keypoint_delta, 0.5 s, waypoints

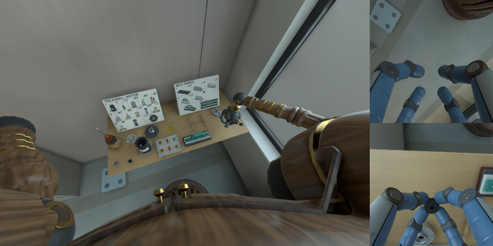R 343 853 530, 0 100 0, -91 0 41, 22, tips 0 -20 178, 21 0 179, 0 21 179, -20 0 179. L -575 625 -218, 0 100 0, 98 0 18, 40, tips 0 30 179, 30 0 179, 0 -29 179, -30 0 179. Base. Head -10 58. Camera 1799, 0 85 53, 100 0 0

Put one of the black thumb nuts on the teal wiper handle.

R358510450488499507512499489t500509495i486500492m500485492r515500492 L499500500505501501496501499t500500500i500500500m500500500r500500500 B500500500
